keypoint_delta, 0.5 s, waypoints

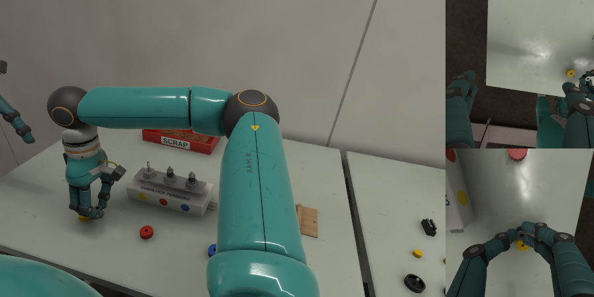R -242 437 410, -1 100 0, -27 0 -96, 5, tips 0 -12 145, 12 11 146, -12 11 146. L -456 302 478, 0 100 0, 99 0 -15, 126, tips 0 75 145, 12 -74 147, -12 -74 147. Base. Camera 482, 4 55 84, 100 -6 0

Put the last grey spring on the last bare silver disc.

R535417543500499495503499505t500507497i500495498m500494498 L500500500
